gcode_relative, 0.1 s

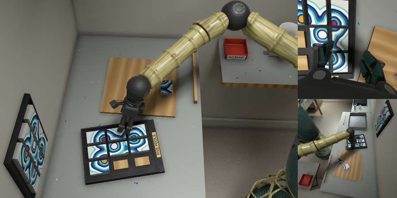R 834 159 81, 23 8 -97, 34 -94 0, 84. Base. Camera 375 908 1384, 26 -55 -80, -90 -44 1

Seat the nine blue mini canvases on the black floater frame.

G91 G1 X5.0 Y-24.4 Z1.1 A0.8 B-3.0 C-3.7 S83.5
